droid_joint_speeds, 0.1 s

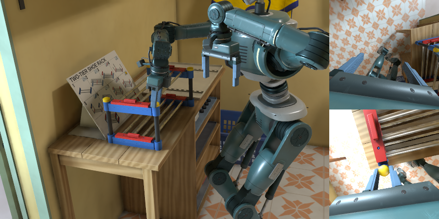R joints 91 -1 -87 77 82 -97 -67, 472 64 205, 14 -10 -99, -58 -81 0, 28. L joints 145 70 -113 126 -57 103 -95, 300 279 353, -1 0 -100, 48 -88 0, 110. Torso joints 380. Base. Camera 738 1361 784, -20 -88 -42, -97 25 -5

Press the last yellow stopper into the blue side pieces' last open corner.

[-0.03, 0.00, -0.02, 0.00, -0.02, 0.02, 0.00, 0.82, -0.01, 0.00, 0.00, 0.01, -0.01, -0.01, 0.00, 0.00, 0.003, 0.000, 0.000, 0.00]
